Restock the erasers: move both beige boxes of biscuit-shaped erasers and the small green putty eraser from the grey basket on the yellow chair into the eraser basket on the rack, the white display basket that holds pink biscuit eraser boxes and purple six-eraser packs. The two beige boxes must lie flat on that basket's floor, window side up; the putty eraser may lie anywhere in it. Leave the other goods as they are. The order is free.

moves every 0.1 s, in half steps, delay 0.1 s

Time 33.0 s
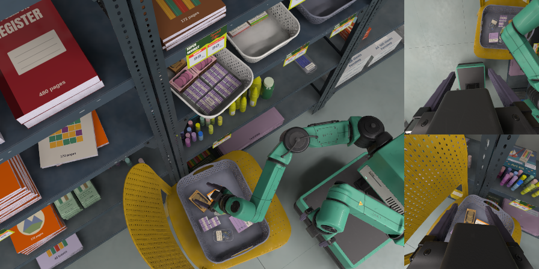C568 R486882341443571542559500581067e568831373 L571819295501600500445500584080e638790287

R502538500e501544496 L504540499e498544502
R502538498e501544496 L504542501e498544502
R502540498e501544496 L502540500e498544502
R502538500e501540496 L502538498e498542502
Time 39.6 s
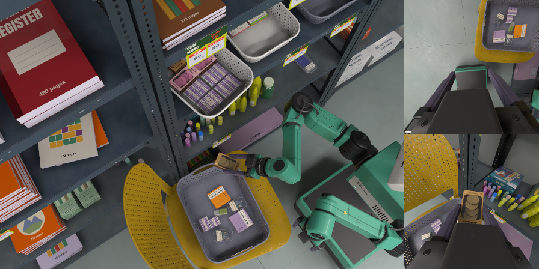C568 R511867366424559528535500594052e580853416 L571849295500600500445500584080e637823290

hold
hold
R502494500 L504494501e500498500
R502486500e500484500 L504488501e500490502
R502478498e500476500 L502480498e498482502
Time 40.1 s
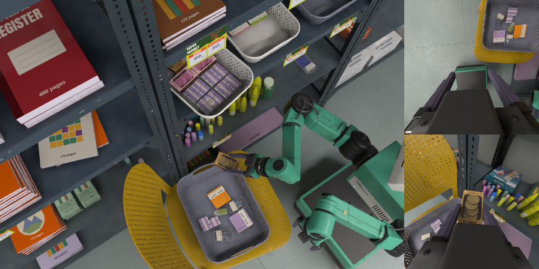C568 R511867366425559529536500593052e580853415 L571849295500600500445500584080e638823290

R502470498e500472498 L502474498e498476500
R502464498e500466500 L502466498e498468500
R502458498e500458500 L504458501e500460500
R504450499e500454498 L504452501e496458507
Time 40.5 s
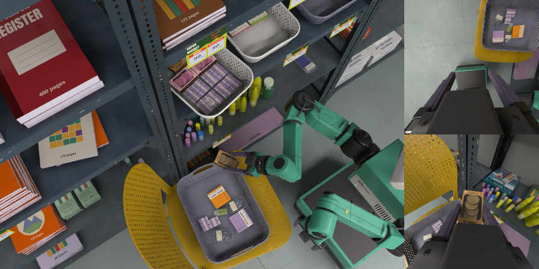C568 R510861366425559529536500593052e580847415 L571843295500600500445500584080e637817290

R504444501e498454498 L502446498e496460520
R502442500e498452498 L502444500e497458522
R502446500e498452498 L504448501e499456512
R502452498e498454498 L504454499e500456500
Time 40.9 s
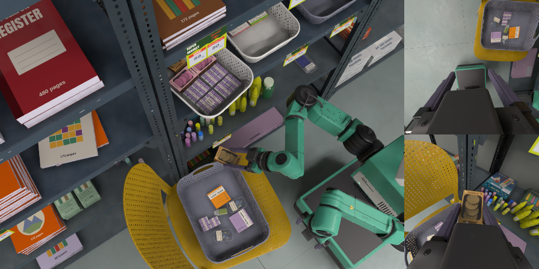C568 R511850366425559529536500593052e580837415 L571832295500600500445500584080e637808293

R502452498e498454498 L503452497e500456498
R502452498e500454500 L502452498e498456500
R502452500e500454500 L504454501e498456500
R502452500e500454500 L504454501e498458498
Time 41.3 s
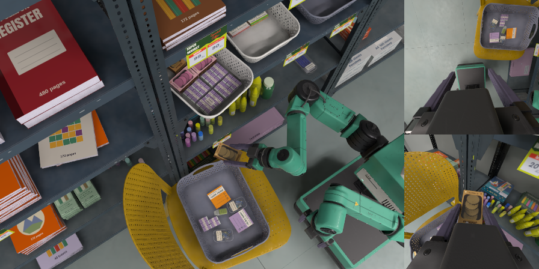C568 R511840366425559529536500593052e580827415 L571822295500600500445500584080e637798293

R502452500e500454498 L502454498e498456500
R502452498e500454498 L502452498e498456500
R502450498e500454498 L504452499e500456502
R504450501e500454498 L504452499e500456502
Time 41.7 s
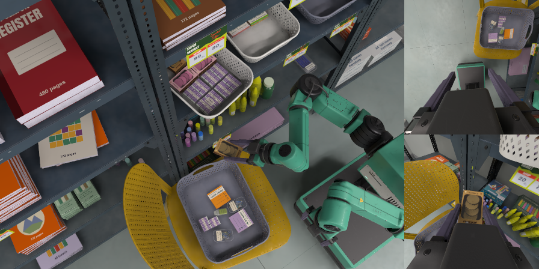C568 R510830366425559529536500593052e580817415 L571812295500600500445500584080e637788293

R504450501e500454500 L504452501e500456502
R502450500e500454498 L504452501e500456500
R502450498e498452498 L502452498e498456500
R502452498e498454498 L502452498e498458500
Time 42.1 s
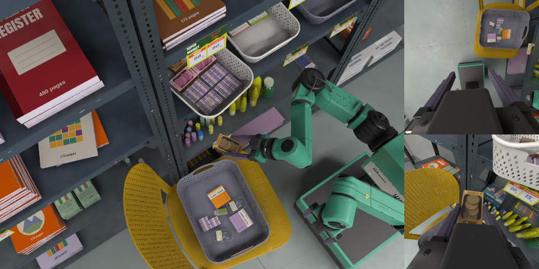C568 R510820366425559529536500593052e580807415 L571802295500600500445500584080e637778293

R502452498e500454498 L504454499e498458500
R504454501e500454500 L504454499e498458498
R504452501e500454500 L504452499e500456500
R502448498e498452498 L504452501e500456502
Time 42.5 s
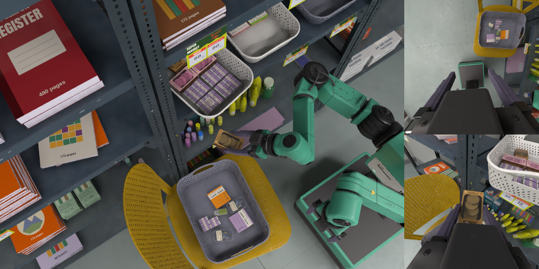C568 R510810366425559529536500593052e580797415 L571792295500600500445500584080e637768293

R502450498e498452498 L504452501e500456502
R504452499e500454498 L504454499e498458500
R504452501e500454500 L504454499e498458500
R502452500e500454498 L504454499e498458498
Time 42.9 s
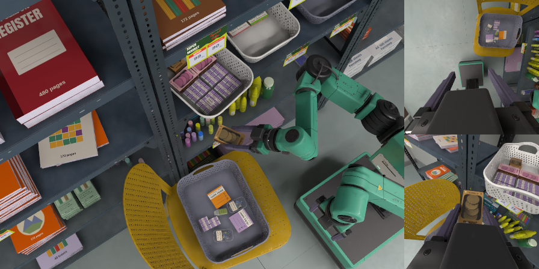C568 R511800366425559529536500593052e580787415 L571782295500600500445500584080e637758293

R502452498e498454498 L504452499e498458500
R502454498e498454498 L504454499e498458498
R504458499e500456500 L504460499e498460489
R504464499e500460500 L504468499e500458480
